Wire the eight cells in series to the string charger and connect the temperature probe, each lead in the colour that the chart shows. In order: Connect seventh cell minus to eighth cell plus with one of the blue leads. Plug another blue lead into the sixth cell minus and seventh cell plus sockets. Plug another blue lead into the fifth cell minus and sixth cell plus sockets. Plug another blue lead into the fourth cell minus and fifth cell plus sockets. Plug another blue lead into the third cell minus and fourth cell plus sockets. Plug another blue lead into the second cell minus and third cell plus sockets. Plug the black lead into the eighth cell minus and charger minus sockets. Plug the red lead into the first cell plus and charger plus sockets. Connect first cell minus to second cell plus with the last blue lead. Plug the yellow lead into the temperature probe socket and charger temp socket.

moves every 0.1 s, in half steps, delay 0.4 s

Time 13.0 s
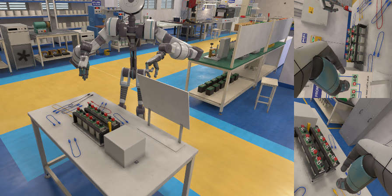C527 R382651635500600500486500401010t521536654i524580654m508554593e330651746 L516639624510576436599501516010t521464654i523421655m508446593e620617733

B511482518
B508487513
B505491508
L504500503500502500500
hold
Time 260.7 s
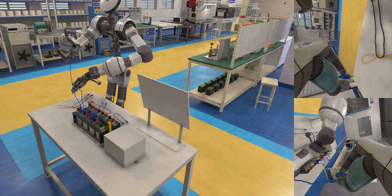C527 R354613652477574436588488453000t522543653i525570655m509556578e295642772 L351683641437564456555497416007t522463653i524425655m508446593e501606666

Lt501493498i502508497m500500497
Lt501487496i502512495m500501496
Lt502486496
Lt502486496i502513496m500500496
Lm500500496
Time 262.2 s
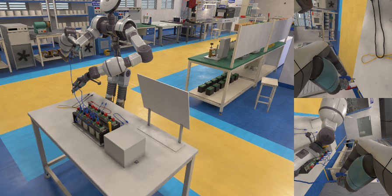C527 R354613652477574436588488453000t523542653i524570654m509556578e295642772 L351683641437564456555497416000t520459653i525432655m509446581e501606666

Lt500503500i499497500
Lt501507500i499491499m500500503
Lt501509500i498488499m500500506
Lt501508500i498489500m500500503
Lt501504500m500500503
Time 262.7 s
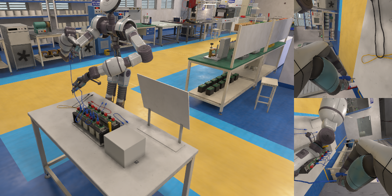C527 R354613652477574436588488453000t522543653i525570655m509556578e295642772 L351683641437564456555497416003t520461653i525429656m509446583e501606666

Lt500501500m500500503
Lt500498500
Lm500500503
Lm500499503
hold
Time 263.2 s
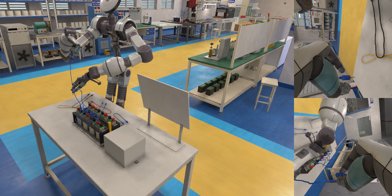C527 R354613652477574436588488453000t522543653i525570655m509556578e295642772 L351683641437564456555497416019t521470653i523417655m509446588e501606666

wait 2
L498502498t500497500i500503500
L496504497i501505499m500500499
Lt500499500i501503500m499500500
Lt500497500i501504500m499500500
Lt500496500i500504500m500500501
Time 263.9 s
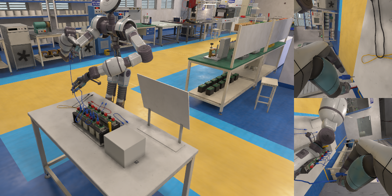C527 R354613652477574436588488453000t522543653i525570655m509556578e295642772 L351683641437564456555497416017t521468653i523416655m509446593e501606666

Li500506500
Lt499496500i500505500
Lt500496500i501505500
Lt500496500i501506500
Lt500496500i501505500
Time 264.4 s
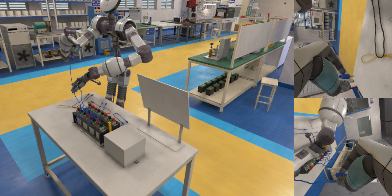C527 R354613652477574436588488453000t522543653i525570655m509556578e295642772 L351684641437564456555497416009t522463653i524422655m508446593e500606666

Lt500498500
Lt500495498i500505498m500500499
Lt501491497i501509496m500501496
Lt502487496i502512495
Lm500500496
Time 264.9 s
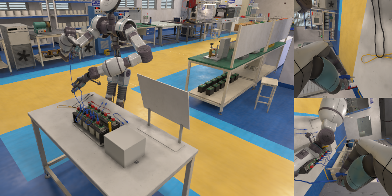C527 R354613652477574436588488453000t522543653i525570655m509556578e295642772 L351684641437564456555497416002t521459654i525429656m508446593e500606666

Lm500500496
Lm500500496
Lm500500496
hold
Lm500500496
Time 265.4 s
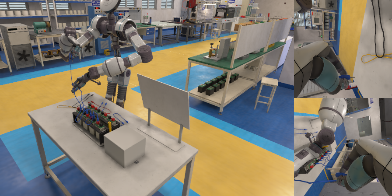C527 R354613652477574436588488453000t522543653i525570655m509556578e295642772 L351684641437564456555497416000t521458653i525431654m508446589e500606666

R500500498 L500500498
R503508494500502500500 L508496489502498498500m500500496e502490498
R504518490 L518492477504494499500e510486500
R509536481502504502500 L536482453506488499500m500499498e523484506
R512550474502506502500e502504498 L551480435508484499500e535484512
R518558466500508502500e494494501 L560470421508482499500e537480512
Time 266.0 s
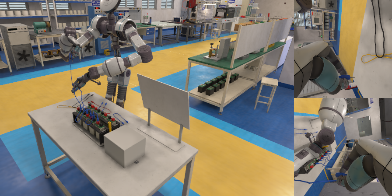C527 R354613652477574436588488453000t522543653i525570655m509556578e295642772 L351684641437564456555497416000t521458653i525431654m509446582e500606666

R514564466500508502500e502504500 L564472417511480498500e535480512
R514566466500508502500 L563470415511478498500e533480511
R516566466500506502500 L563470415510478500500e529480511
R516566466502506502500 L560470417508480499500e523480510
R516564466502508502500t501511497 L556476418509480497500e515484507
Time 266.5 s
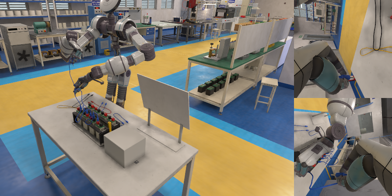C527 R356623647473574438585489449000t522543653i525570655m509556578e296643772 L361679628443567453564501423000t521458653i525431654m509445579e507602668

R516564466500508502500 L536496427509480497500e498494498
R516570466500508502500 L516518438509482497500
R514566466499508504500 L490534450506484499500t503487497i501510497m500499499
R514562466499506504500 L477540458506486499500
R513562468500506502500 L476544472504490499500
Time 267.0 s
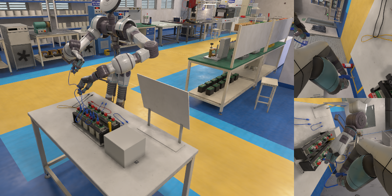C527 R360640638467574441582491444000t522543653i525570655m509556578e303648770 L378672606453572450577506436000t521458653i525431654m509445579e513597670

R513558470500506502500 L483534481
R511542480500506502500 L489522490
R510526487 L495512495
R503512494
L500502502500498500500
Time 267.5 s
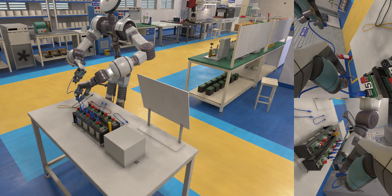C527 R364657629462574444578493438000t522543653i525570655m509556578e311654767 L377680593460577449585509447000t521457653i524430655m509444578e505602667

hold
hold
hold
hold
L500502500
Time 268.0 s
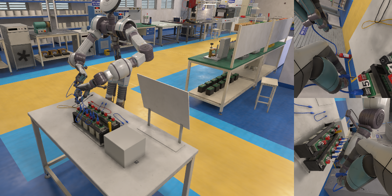C527 R365664626460573445577494436000t522543653i525570655m509556578e316656766 L376683591461576449585509448000t521457653i524430655m509444578e503604666

L500502500
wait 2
L502502500
L502504500502500500500t504489496i502512496
L504508499
L504510499502500502500
L504510499502500502500
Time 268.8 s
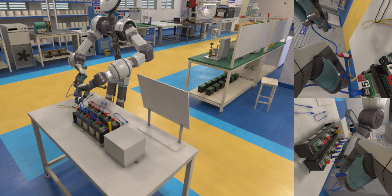C527 R365664626460573445577494436000t522543653i525570655m509556578e315656766 L376684591461576448585509449000t521457653i524430655m509444578e503604666

L502506498e496498497
L498504498
L496504497
L494508499
L494506497
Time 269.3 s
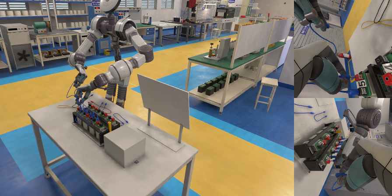C527 R365664626460573445577494436000t522543653i525570655m509556578e315656766 L377686591460577450585511449000t522457653i524430655m509444578e503606667

L498506498
L500506500
L502506502
L502506500
L502506500
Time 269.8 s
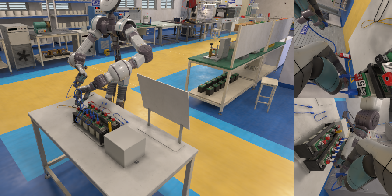C527 R365664626460573445577494436000t522543653i525570655m509556578e315656766 L376687591460577450585511449000t522457653i524430655m509444578e501606666

hold
hold
hold
L502506498t504481494i503519493m500500501
L504510499500500502500t505473490i505527488
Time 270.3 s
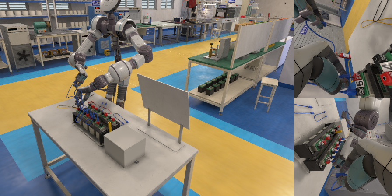C527 R365664626460573445577494436000t522543653i525570655m509556578e315656766 L376688591460577450585511449000t522457652i524430655m509444578e501607666

L504514499t505472489i505528487
L507520497t506472489
L505520497i505529487
L507524497500500500500m500500499
L507524495
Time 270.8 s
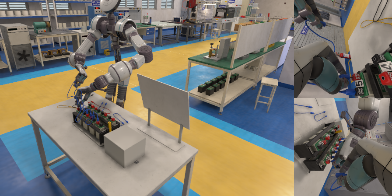C527 R365664626460573445577494436000t522543653i525570655m509556578e315656766 L376689591459576450585511449000t521456652i525430655m509444579e502607667

L507524495
L507518495
hold
hold
Lt505474490i506530486
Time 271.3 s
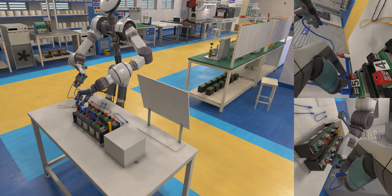C527 R365664626460573445577494436000t522543653i525570655m509556578e316656767 L377692591459576450585512449000t520455652i524430655m509444579e501610667

hold
L505510497
L500500500
L498496500t503487496i503516494
Lt500499500i500499500
Lt500500499
Lt500500499i500499500
hold
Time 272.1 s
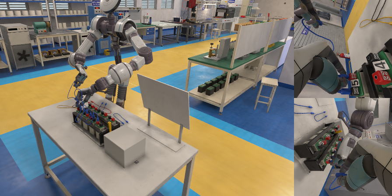C527 R365664626460573445577494436000t522543653i525570655m509556578e316656766 L377692591459576450585512449000t519454652i524429655m509444578e502610667

Lt500501500i500500499
Lt500505500i499496499m500500501
Lt501507501i499493499m500500502
Lt501508502i499494500m500502509
L502502500t502509502i500498500m500504508
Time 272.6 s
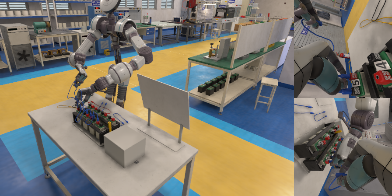C527 R365663626460573445577494436000t522543653i525570655m509556578e315656766 L377691591459576450585512449001t519456652i524426656m509444578e502609667

L504502501t501508502m500501508
L508500503t500507501m500499505
L514496512t500507501i500501500m500498505
L523488522t499506501m500500503
R508502499 L531474533m500500502e543468511
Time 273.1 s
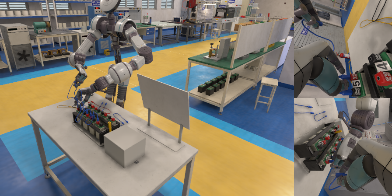C527 R365664626460573445577494436000t522543653i525570655m509556578e315656766 L376691591459576450585512449008t521461652i523420655m509446586e502609667

R521504497 L538456541t499497500
R544508493500502500500 L545442534t500494499
R569510485 L558434518
R590516480500502498500e546496465 L570434493502502500500
R601516478e526468454 L580438471
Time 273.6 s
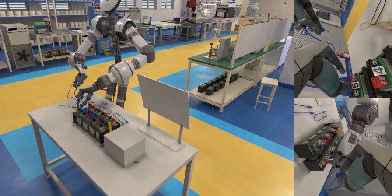C527 R365664626460573445577494436000t522543653i525570655m509556578e316656766 L380689594459576449585512449015t522468654i524421655m509446592e508606669

R599518478e507446446 L582444459
R591520477498502498500e504434442 L576446458
R567530475e504440450 L562458468
R533536469e502452462 L545468475
R503544468e494460473 L524484488
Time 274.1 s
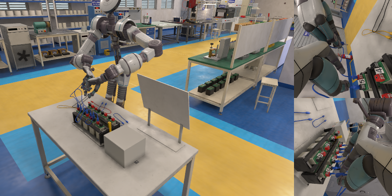C527 R384667622460573445576493435000t522543653i525570655m509556578e325654758 L397672597459576449585512449009t522463653i524421655m509446592e523595675

R485548467500500498500e486456477 L509494493
R479542470e483452479
R482536477e488466486
R488526486e495488495
R493516493
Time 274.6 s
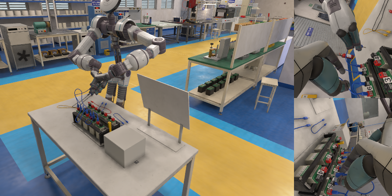C527 R398675615459573445575493434000t522543653i525570655m509556578e326641747 L411662590459576450585512448009t522463653i524421655m509446592e528591679

R497506495
R498502500500500498500
hold
hold
hold
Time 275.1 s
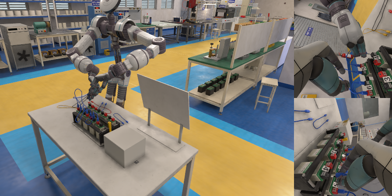C527 R395683609459573446575492434000t522543653i525570655m509556578e324634743 L411662590459576450585512448009t522463653i524421655m509446592e528591679

hold
R500504500
R500508500
R502508502
R502508502
R500506500
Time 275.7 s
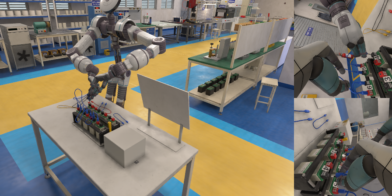C527 R394683609460574446575492434000t522543653i525570655m509556578e324634743 L411661590459576450585512448009t522463653i524421655m509446592e528591679

R499508496
R499506494
R499506496
R500506498
R500508500
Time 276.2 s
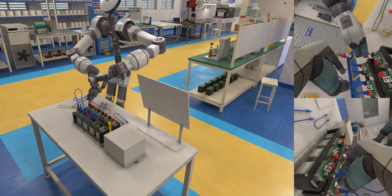C527 R394685609460574446575492434000t522543653i525570655m509556578e325635744 L411661590459576450585512448009t522463653i524421655m509446592e528591679

R500508500
R498508500
hold
hold
hold
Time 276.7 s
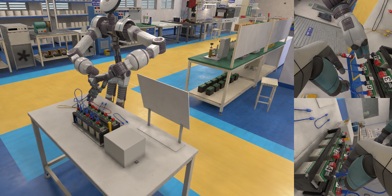C527 R394687609460574446575492434000t521543653i525570655m509556578e326636744 L411661590459576450585512448009t522463653i524421655m509446592e528591679

R498506502498500500500t503514495i502486494m500500501
R497510504t505523491i504477489
R497516506498500498500t505527489i505473487
R495520505498500498500t505527490
R493522503498500500500i505472488
R493524503m500500499
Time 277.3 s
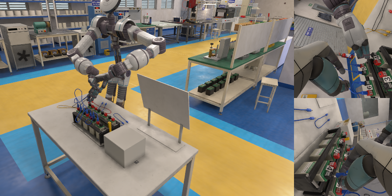C527 R394687609460574445575491434000t521543653i525570655m509556578e326637744 L411661590459576450585512448009t522463653i524421655m509446592e528591679

R493526503
R493526503
Rt508524490i506470486
hold
Rt506525490i506471487
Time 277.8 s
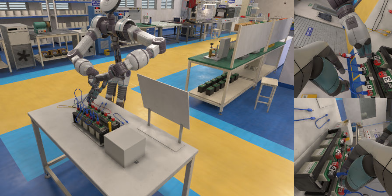C527 R394690610461573443575489435000t519546652i524571655m509556579e325639746 L411661590459576450585512448009t522463653i524421655m509446592e528591679

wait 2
R496506499
R498498500t505519493i504477491
R498498500t501507498i501492498
R498498500t499500500i500501500
Rt499500500
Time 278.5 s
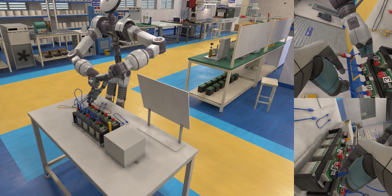C527 R394691610461573443575489435000t518547651i524572655m509556578e325641747 L411662590459576450585512448009t522463653i524421655m509446592e528591679

Rt500500499
Rt500499499i500500499
Rt500497499i500502499
Rt501494501i499504500m500498503
Rt502495502i499505500m500499505
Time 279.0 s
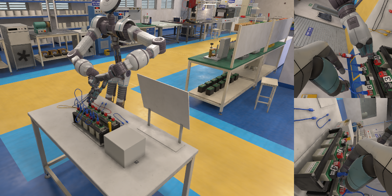C527 R394691610461573444575490434000t518545652i524574655m509556578e325640746 L411661590459576450585512448009t522463653i524421655m509446592e528591679

Ri499503500m500499510
R502502502t502498501i500501500m500501506
R505500505i500499500m500500503
R507498509m500500503
R513492518e493500505
